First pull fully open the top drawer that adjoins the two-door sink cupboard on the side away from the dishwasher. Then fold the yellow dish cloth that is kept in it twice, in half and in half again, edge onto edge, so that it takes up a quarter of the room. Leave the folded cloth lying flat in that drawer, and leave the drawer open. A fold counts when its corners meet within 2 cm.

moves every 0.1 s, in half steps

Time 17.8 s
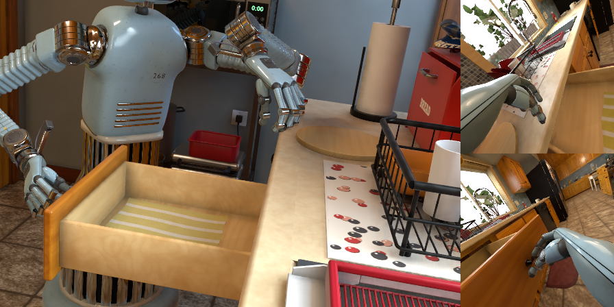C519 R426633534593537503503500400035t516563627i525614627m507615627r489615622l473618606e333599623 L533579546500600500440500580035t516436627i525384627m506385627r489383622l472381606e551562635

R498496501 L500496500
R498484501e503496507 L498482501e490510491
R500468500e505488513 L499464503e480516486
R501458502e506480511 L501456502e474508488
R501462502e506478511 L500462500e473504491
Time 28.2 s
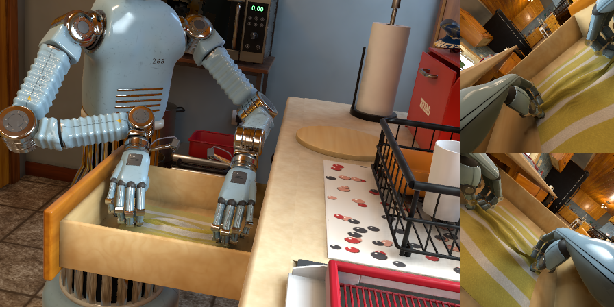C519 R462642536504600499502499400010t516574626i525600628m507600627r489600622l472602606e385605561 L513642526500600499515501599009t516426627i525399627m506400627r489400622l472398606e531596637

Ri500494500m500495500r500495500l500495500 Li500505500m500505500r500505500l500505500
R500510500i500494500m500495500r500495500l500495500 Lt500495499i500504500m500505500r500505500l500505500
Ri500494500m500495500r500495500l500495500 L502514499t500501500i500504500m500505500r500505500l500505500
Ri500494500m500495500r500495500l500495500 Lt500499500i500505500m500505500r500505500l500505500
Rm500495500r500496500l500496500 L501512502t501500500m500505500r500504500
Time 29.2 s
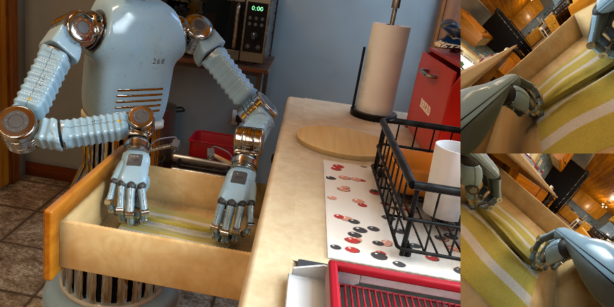C519 R462642536504600500502499400000t515580626i527589627m506593627r489590622l472593606e385605561 L513642526500600499515501599000t516420626i525406627m506407627r489410622l472407606e531596637

Ri495488496
hold
Ri494489496
Ri494490496
hold
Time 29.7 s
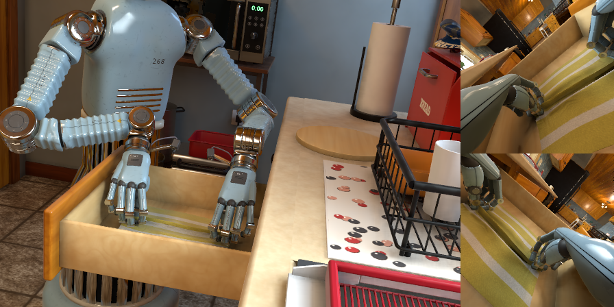C519 R462642536504600499502499400000t515581626i526590627m506594626r489590622l472593606e385605561 L513642525500600498515502599000t517419626i527407627m506408628r489410622l472407606e531596637

R497508499i496488495
hold
R497500499 L501504502
R498490501i494489496 L501494502
R500472500 L501476502
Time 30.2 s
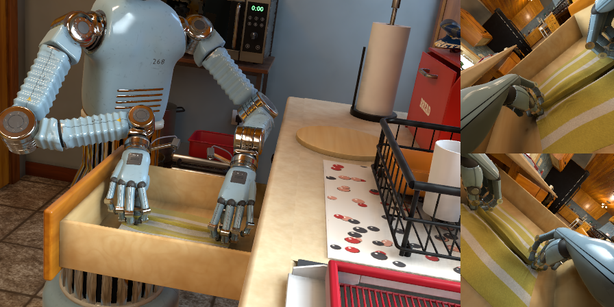C519 R462641535503600500502500400000t515581626i528589627m506594626r489590622l472593606e385605561 L513641526500600499515501599000t517419626i527407627m506408628r489410622l472407606e531596637

R501458502 L500458500
R501462502 L500462500
R498476501 L500476500
R498488501 L500486500
hold
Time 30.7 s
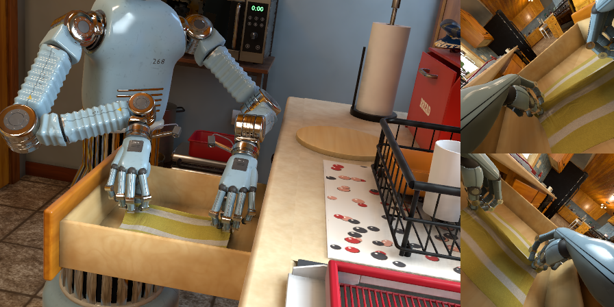C519 R462634536503600499502499400000t515581626i528589627m506594626r489590622l472593606e387604559 L513634526500600499515501599000t517419626i527407628m506408628r489410622l472407606e533594637

hold
R500500500
L501500502
R502496506 L502496506
R508488514497498499500 L505490513498500501500
R514478525496496500500e524572574 L507482525
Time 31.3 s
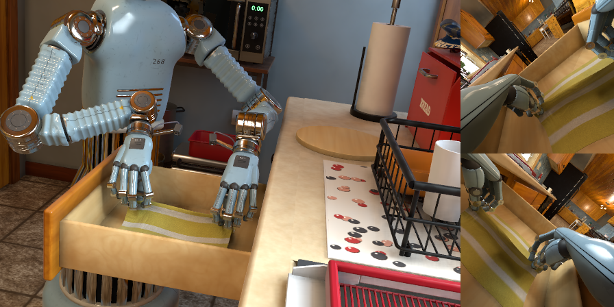C519 R463632537504600498503498400000t515581626i528589627m506594626r489590622l472593606e388604559 L514632527500600498515502599000t517419626i527407628m506408628r489410622l472407606e534594638

R507474529496498501500e533604622 L508474533496500501500
R502470540494500502500e546590628 L511464545494500502500
R511458551492498501500e564568623 L515454556494500500500
R514450559490498502500e573550620 L518450566494500500500
R514446561490498502500e573530607 L519444568493500503500
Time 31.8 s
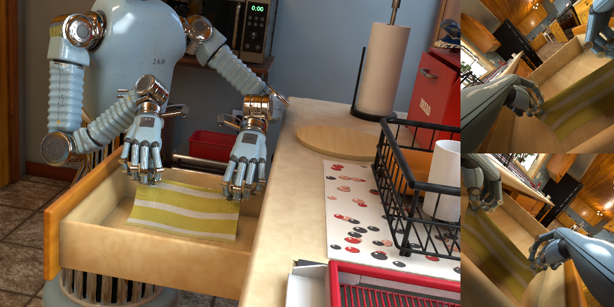C519 R466621550503600493505493400000t515581626i528589627m506594626r489590622l472593606e403625591 L518621541499600492514508599000t517419626i527407628m506408628r489410622l472407606e541592652

R513450557493498503500e565516589 L517448562494500502500
R511456547493498503500e554506569 L513456551496500501500
R509466535e539502547 L510466537496500501500
R505478524498498501500e526500529 L507478523
R502488512498498501500e512500515 L505488513
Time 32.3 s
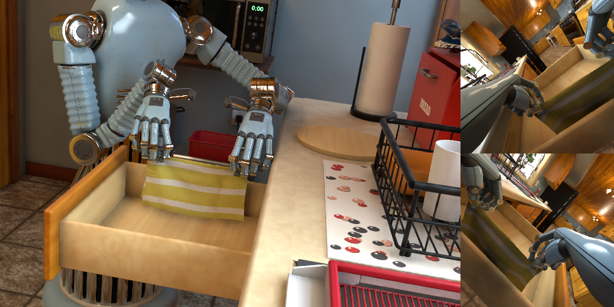C519 R469611560502599488507488401000t515581626i528589627m506594626r489590622l472593606e416627607 L521611552498599488514512598000t517419626i527407628m506408628r489410622l472407606e546589665

hold
L500498500
hold
hold
hold
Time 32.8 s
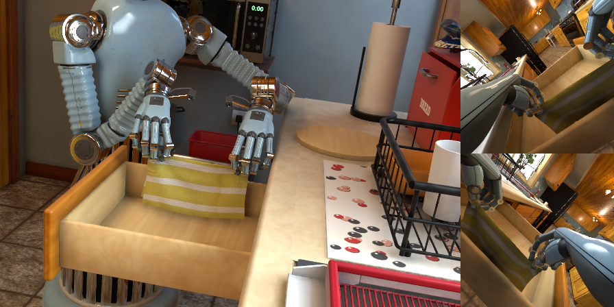C519 R469611560502599488507488401000t515581626i528589627m506594626r489590622l472593606e416627608 L521611552498599488514512598000t517419626i527407628m506408628r489410622l472407606e546588665

hold
hold
hold
hold
hold
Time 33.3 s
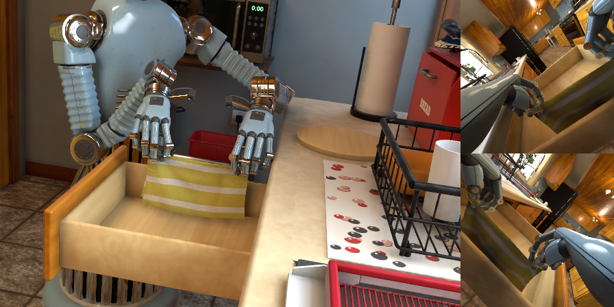C519 R469611560502599488507488401000t515581626i528589627m506594626r489590622l472593606e416627608 L521611552498599488514512598000t517419626i527407628m506408628r489410622l472407606e546588665

hold
hold
hold
R498502494502500499500 L500502494
R497506486 L499506485502500499500
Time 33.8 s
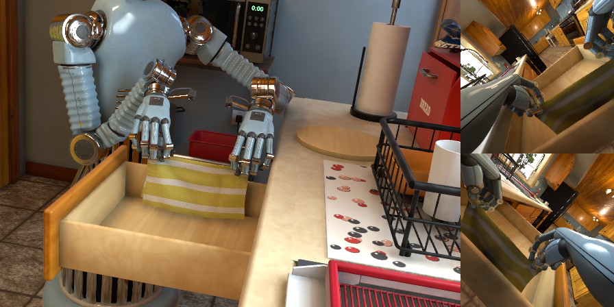C519 R469611559502599489507488401000t515581626i528589627m506594626r489590622l472593606e416627608 L521611551498599488514512598000t517419626i527407628m506408628r489410622l472407606e546588664

R496512472504500500500 L496512472506502498500
R493518458508500499500 L495518457507500497500
R491528443510500498500 L492526445510500498500
R489538438512500498500 L492536439513500500500
R489548438514500497500 L492548439515500499500
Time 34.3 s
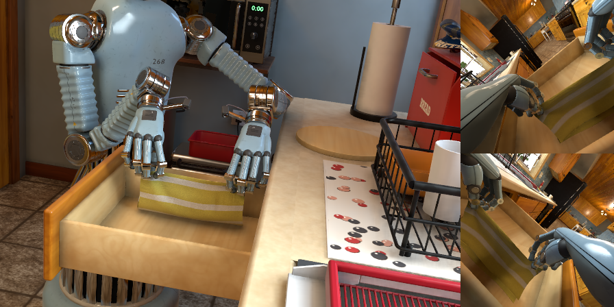C519 R467618548503600497507497400000t515581626i528589627m506594627r489590622l472593606e414627605 L519618540499600497514503599000t517419626i527407628m506408628r489410622l472407606e543588650

R491554441516500496500 L491554441516500496500
R492558445516500498500 L492556445516500496500
R490560446516500498500e473498469 L493558447516500496500
R492558445516500496500e459494447 L493558447516498496500
R492554445514500497500e454490440 L493554447514498497500
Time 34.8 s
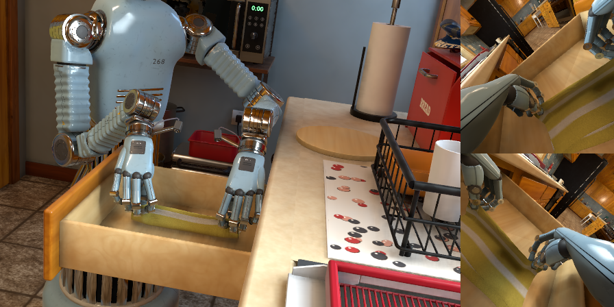C519 R465635532505599514507514401000t515581626i528589627m506594627r489590622l472593606e408627598 L517635524501599515514485598000t517418626i527407628m506408628r489410622l472407606e534587630

R492542450510500498500e459488447 L492542452507500497500
R492528456e466488455 L495528457
R494516468e477492472 L497516469499500498500
R497510480t503522490i494490496m500491498 L499510481t502479490i495513495
R498504488t502513495i496497498m500499499r499507501l499506501 L500502489t501488495i496505497m500501498r500494501l500494501
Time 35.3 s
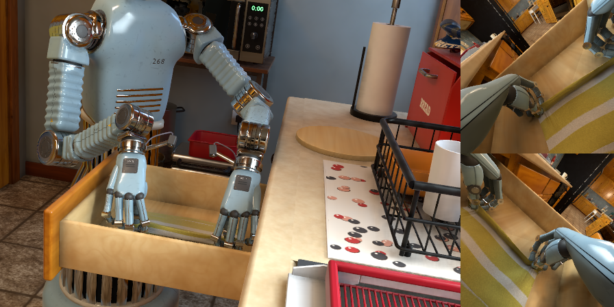C519 R464641523506598517507517402000t515581626i526590627m507594627r489590622l472593606e401624588 L516641515503598517514482597000t517418626i527406628m506407628r489409622l472407606e525585618

R497500493t501495501i499512501m500513501r499516501l499516501 L500500494t500506501i498490500m501486500r500484501l500483501
R498500494t501483502i501523501m500516501r500521501l499522500 L499498492t500517502i499479500m500478500r500479501l500476500
R500500494t501477501i501523500m500518500l501518499 L499500492t500520502i500478500m500479500
R500498494t501484501i499517500m500513500r500512499l501513498 L497500493t500516501i499485500r500488499l501489499
R499498492t499488501r500507499l501506499 L497498493t499512501i499495500r500492499
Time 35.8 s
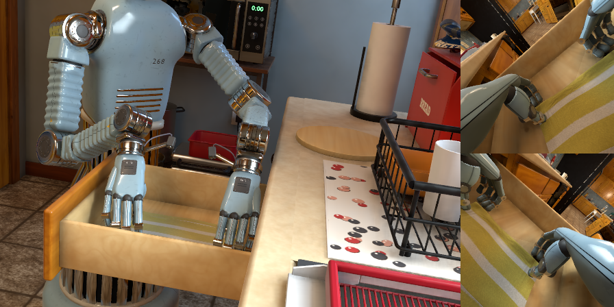C519 R463641521506598517507517402038t516562627i526617628m507616627r489615623l472619606e401624588 L515641513503599517514483597038t516437628i525382627m506383627r489385623l472381607e523584616

R498498490t499495501i498502500r500505499 L498498490t500504501r500495499
R498498488t500501498 L498498488t500503499
R498498484 L498498484t501496497
R497498480 L497498482
R497500480 L497498480
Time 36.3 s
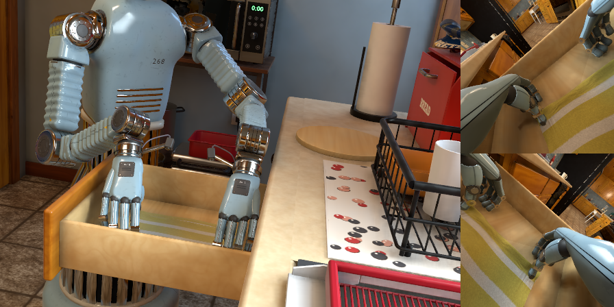C519 R463641516506598517507517402041t516560627i524617628m507618628r489618622l472620606e401623585 L515641509503598517514483597040t516439627i525382628m506383627r489382622l473380607e520582612

R497498482 L497498482t500499500
R498496490 L498498488
R499498496
L500498500
hold
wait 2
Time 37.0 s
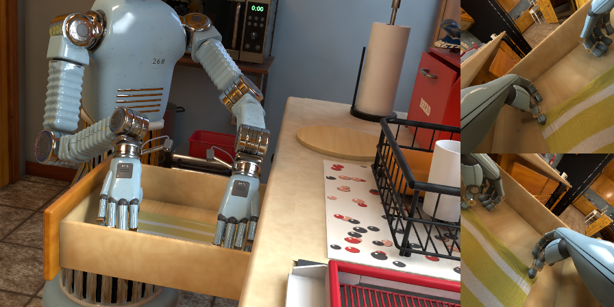C519 R462640514506598517507517402041t516561627i524617628m507618628r489618622l472620606e401622584 L514641507503599517514483597040t516439627i525382628m506383627r489382622l473380607e517580609

R501490504499494498500 L499488509500496500500
R503476503499488498500 L499476520500494500500
R508460503497478499500 L496462536498490501500
R511452502497470497500 L494454545498484501500
R513462500497466497500 L490462547498478501500
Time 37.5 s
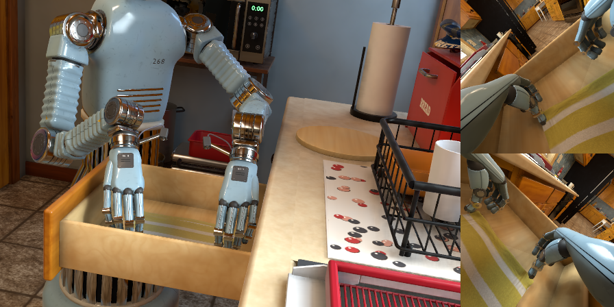C519 R464633515505599516522515404041t516561627i524617628m507618628r489618622l472620606e399621581 L514633513501599516506484599040t516439627i525382628m506383627r489382622l473380607e525583618

R516476496499464496500 L487476544498476501500
R519484493499462496500 L485486540497474499500
R517486494497462497500 L486488537497474499500
R517488494497462497500 L486490537498474501500
R519488493496464495500 L484490538496472501500
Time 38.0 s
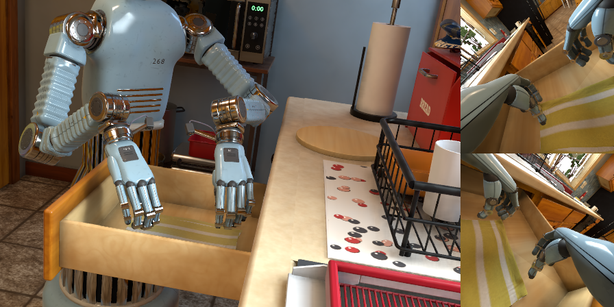C519 R468628513501599515555512418041t516561627i524617628m507618628r489618622l472620606e394617574 L510628524498599512482488598040t516439627i525382628m506383627r489382622l473380607e530589626

R518488491498464494500 L484488536496472500500
R517490494499464496500 L484488536497474499500e497514510
R517490494497464497500 L484490536498474501500
R517490494496462495500 L484492536498472501500
R520494497496462495500 L480496533497470499500
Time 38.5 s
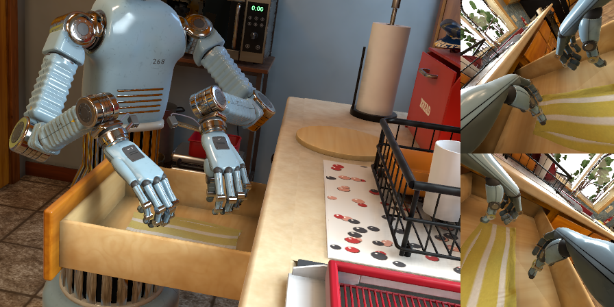C519 R473626511500599513581508442041t516561627i524617628m507618628r489618622l472620606e391612567 L506625534496600507457492590040t516439627i525382628m506383627r489382622l473380607e528594630

R522500502499464496500 L478502526497468499500
R524508508499466496500 L477510519497466499500
R526514512496466495500 L475516514497464499500
R526518514497464497500 L473520512496464500500
R528518513497464497500 L472520511496464500500
